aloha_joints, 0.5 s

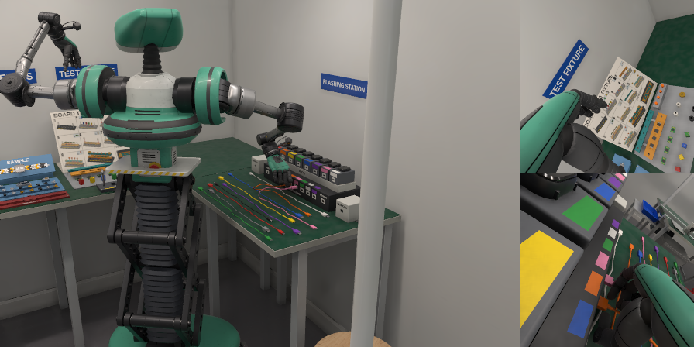R joints 56 60 -83 87 -114 105 -3, 346 -427 29, -3 -9 -100, -83 -56 7, 10, tips 18 30 106, 17 66 108, 7 44 74, -10 40 66, -22 39 59. L joints -5 86 53 104 90 -99 11, 371 467 510, 0 0 -100, -100 0 0, 96, tips 15 12 123, 21 -106 124, 4 -106 125, -13 -107 122, -28 -104 102. Torso joints 342. Base. Camera -1636 -569 763, 94 12 -32, 12 -99 0
[-0.088, 1.510, 0.928, 1.807, 1.565, -1.733, 0.190, 1.00, 0.015, 0.012, 0.123, 0.021, -0.106, 0.124, 0.004, -0.106, 0.125, -0.013, -0.107, 0.122, -0.028, -0.104, 0.102, 0.970, 1.044, -1.452, 1.512, -1.982, 1.836, -0.045, 0.11, 0.018, 0.030, 0.106, 0.017, 0.066, 0.108, 0.007, 0.044, 0.074, -0.010, 0.040, 0.066, -0.022, 0.039, 0.059, 0.342, 0.000, 0.000, 0.000]

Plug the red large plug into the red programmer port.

[-0.088, 1.509, 0.928, 1.807, 1.565, -1.733, 0.189, 1.00, 0.015, 0.012, 0.123, 0.021, -0.106, 0.124, 0.004, -0.106, 0.125, -0.013, -0.107, 0.122, -0.028, -0.104, 0.102, 0.974, 1.063, -1.449, 1.566, -1.976, 1.855, -0.024, 0.10, 0.018, 0.029, 0.106, 0.017, 0.065, 0.108, 0.006, 0.044, 0.074, -0.010, 0.040, 0.066, -0.021, 0.039, 0.059, 0.342, 0.000, 0.000, 0.000]
